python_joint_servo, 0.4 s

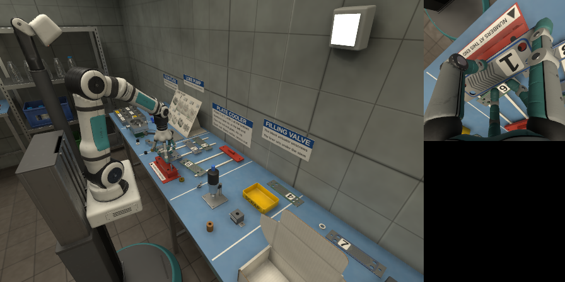R joints -35 0 129 1 53 27, 362 219 129, -3 -1 -100, 99 14 -3, 50, tips 0 -33 146, 95 -31 143, 19 28 146, -19 28 146, -100 -33 140. Torso joints 644. Base. Camera 153 -788 786, 39 77 -51, 89 -46 0
arm.servo_j([-0.620, -0.001, 2.250, 0.010, 0.917, 0.478])
arm.gripper.move(0.050)
arm.move_thumb(0.000, -0.033, 0.146)
arm.move_index(0.095, -0.031, 0.143)
arm.move_middle(0.019, 0.028, 0.146)
arm.move_ring(-0.019, 0.028, 0.146)
arm.move_little(-0.100, -0.033, 0.140)
torso.move(0.644)
base.move(0.000, 0.000, 0.000)

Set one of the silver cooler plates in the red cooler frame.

arm.servo_j([-0.621, 0.050, 2.273, 0.011, 0.843, 0.477])
arm.gripper.move(0.035)
arm.move_thumb(0.000, -0.027, 0.143)
arm.move_index(0.100, -0.033, 0.140)
arm.move_middle(0.017, 0.024, 0.144)
arm.move_ring(-0.017, 0.023, 0.144)
